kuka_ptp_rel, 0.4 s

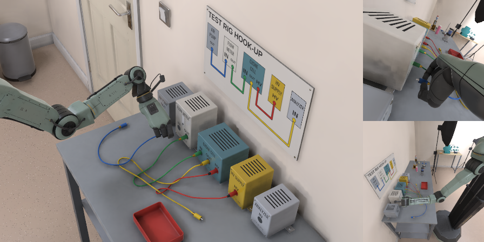R joints -9 32 66 -42 -99 108, 706 -55 41, 21 -10 -97, -21 -98 5, 0, tips 21 42 128, 25 68 130, 8 53 76, -14 51 68. Torso joints 732. Base. Camera -99 -1202 1366, 45 59 -67, 80 -60 1

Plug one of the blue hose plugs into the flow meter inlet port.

PTP_REL {A1 0.42, A2 5.03, A3 -9.17, A4 0.62, A5 0.70, A6 4.11}
